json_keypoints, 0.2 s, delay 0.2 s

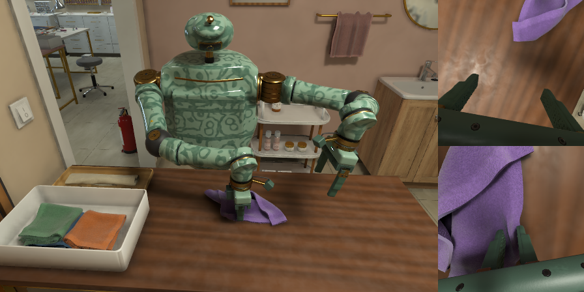R 463 126 16, -1 0 -100, 99 13 -1, 20. L 467 372 170, 0 -21 -98, -100 -10 2, 100. Base. Camera 1153 99 686, -86 -5 -51, -6 100 0
{"right": {"points": [463.6, 125.4, 136.0, 443.1, 123.2, 16.1, 482.4, 128.3, 15.8]}, "left": {"points": [467.0, 396.2, 287.4, 407.2, 365.7, 171.3, 526.6, 377.4, 168.7]}, "base": [0.0, 0.0, 0.000]}

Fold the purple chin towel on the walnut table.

{"right": {"points": [460.3, 124.9, 134.6, 445.0, 123.3, 14.6, 473.9, 127.0, 14.5]}, "left": {"points": [467.5, 396.3, 287.7, 407.5, 365.8, 171.6, 526.9, 377.4, 168.9]}, "base": [0.0, -0.1, 0.000]}
